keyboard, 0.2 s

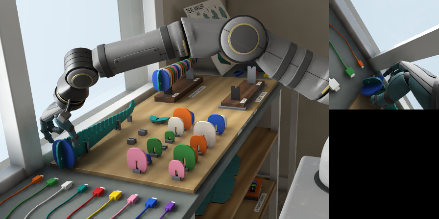R -256 379 890, 11 97 22, -90 0 44, 38, tips 13 4 104, 12 74 105, 5 37 64. Base. Camera 457, -2 34 94, 100 6 0

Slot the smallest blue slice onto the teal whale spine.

> d33 r15 s3 x17 thumb 0 6 0 index 0 -7 0 middle 0 -1 -1
